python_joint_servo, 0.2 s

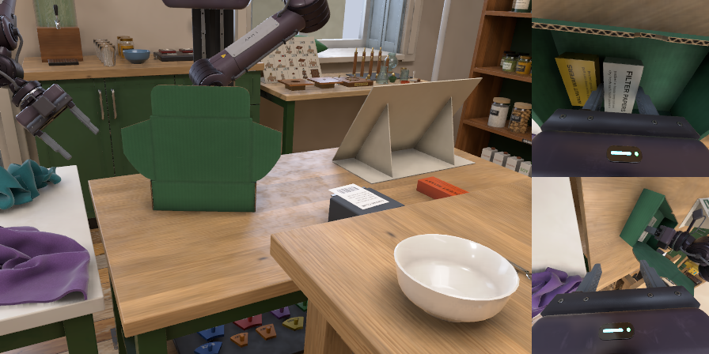R joints 59 58 -89 76 -44 33 76, 491 -239 169, 5 71 -71, -56 61 56, 70. L joints 58 11 -110 73 -50 -31 149, 417 17 24, 18 1 -98, -2 100 0, 55. Torso joints 900. Base. Camera 1432 162 484, -92 1 -38, 0 100 3
right.servo_j([1.027, 1.018, -1.560, 1.332, -0.767, 0.571, 1.332])
right.gripper.move(0.070)
left.servo_j([1.017, 0.189, -1.928, 1.266, -0.868, -0.543, 2.601])
left.gripper.move(0.055)
torso.move(0.900)
base.move(0.000, 0.000, 0.000)

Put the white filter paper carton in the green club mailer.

right.servo_j([1.028, 1.016, -1.561, 1.330, -0.768, 0.572, 1.331])
left.servo_j([1.015, 0.187, -1.928, 1.263, -0.869, -0.541, 2.600])
left.gripper.move(0.070)
